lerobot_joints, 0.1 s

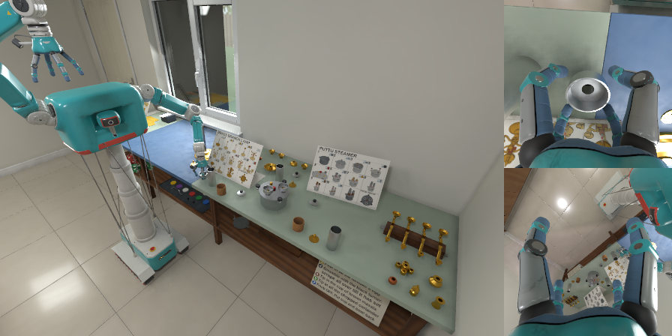R joints 150 56 -107 68 143 -115 -46, 365 -209 787, 0 0 -100, 0 100 0, 126, tips 0 -73 123, 72 0 123, 0 72 123, -72 0 123. L joints 31 54 -64 87 -122 62 -91, 384 363 36, 1 0 -100, -67 -74 -1, 78, tips 0 46 123, 45 0 123, 0 -45 123, -45 0 123. Torso joints 600. Base. Camera 1474 -494 970, -51 66 -55, 79 61 0
{"right_j1.pos": 149.6, "right_j2.pos": 55.5, "right_j3.pos": -106.5, "right_j4.pos": 68.3, "right_j5.pos": 143.2, "right_j6.pos": -115.3, "right_j7.pos": -46.3, "right_grip.pos": 100, "right_thumb_x.pos": 0.0, "right_thumb_y.pos": -72.6, "right_thumb_z.pos": 123.2, "right_index_x.pos": 72.4, "right_index_y.pos": 0.0, "right_index_z.pos": 123.3, "right_middle_x.pos": 0.0, "right_middle_y.pos": 72.4, "right_middle_z.pos": 123.3, "right_ring_x.pos": -72.4, "right_ring_y.pos": 0.0, "right_ring_z.pos": 123.3, "left_j1.pos": 30.6, "left_j2.pos": 53.9, "left_j3.pos": -63.9, "left_j4.pos": 87.2, "left_j5.pos": -122.0, "left_j6.pos": 61.8, "left_j7.pos": -91.1, "left_grip.pos": 62, "left_thumb_x.pos": 0.0, "left_thumb_y.pos": 45.7, "left_thumb_z.pos": 122.8, "left_index_x.pos": 45.1, "left_index_y.pos": 0.0, "left_index_z.pos": 123.1, "left_middle_x.pos": 0.0, "left_middle_y.pos": -45.4, "left_middle_z.pos": 122.8, "left_ring_x.pos": -45.2, "left_ring_y.pos": 0.0, "left_ring_z.pos": 122.9, "t1.pos": 600.3, "forward.pos": 0.0, "left.pos": 0.0, "turn_left.pos": 0.0}

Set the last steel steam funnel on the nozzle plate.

{"right_j1.pos": 149.6, "right_j2.pos": 55.5, "right_j3.pos": -106.5, "right_j4.pos": 68.3, "right_j5.pos": 143.2, "right_j6.pos": -115.3, "right_j7.pos": -46.3, "right_grip.pos": 100, "right_thumb_x.pos": 0.0, "right_thumb_y.pos": -72.5, "right_thumb_z.pos": 123.2, "right_index_x.pos": 72.3, "right_index_y.pos": 0.0, "right_index_z.pos": 123.3, "right_middle_x.pos": 0.0, "right_middle_y.pos": 72.3, "right_middle_z.pos": 123.3, "right_ring_x.pos": -72.3, "right_ring_y.pos": 0.0, "right_ring_z.pos": 123.3, "left_j1.pos": 30.6, "left_j2.pos": 53.9, "left_j3.pos": -63.9, "left_j4.pos": 87.2, "left_j5.pos": -122.0, "left_j6.pos": 61.8, "left_j7.pos": -91.1, "left_grip.pos": 57, "left_thumb_x.pos": 0.0, "left_thumb_y.pos": 40.7, "left_thumb_z.pos": 122.8, "left_index_x.pos": 40.1, "left_index_y.pos": 0.0, "left_index_z.pos": 123.1, "left_middle_x.pos": 0.0, "left_middle_y.pos": -40.4, "left_middle_z.pos": 122.8, "left_ring_x.pos": -40.2, "left_ring_y.pos": 0.0, "left_ring_z.pos": 122.9, "t1.pos": 600.3, "forward.pos": 0.0, "left.pos": 0.0, "turn_left.pos": 0.0}
